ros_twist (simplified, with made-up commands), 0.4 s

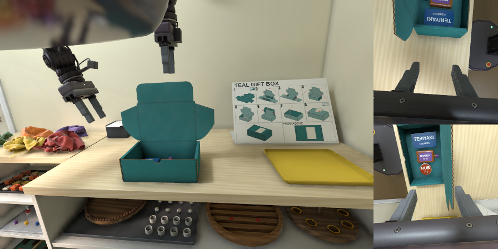R 511 -25 329, 0 0 -100, 100 2 0, 63. L 473 230 191, 0 -42 -91, -100 -1 0, 53. Base. Camera -59 -157 304, 95 14 -26, 13 -99 -5

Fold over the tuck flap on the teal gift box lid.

right_twist: {linear: {x: 0.001, y: 0.002, z: -0.003}, angular: {x: 0.00, y: 0.00, z: 0.00}}
right_gripper: {position: 0.063}
left_twist: {linear: {x: 0.001, y: 0.002, z: -0.001}, angular: {x: 0.00, y: 0.00, z: 0.00}}
left_gripper: {position: 0.053}
cmd_vel: {linear: {x: 0.000, y: 0.000}, angular: {z: 0.000}}
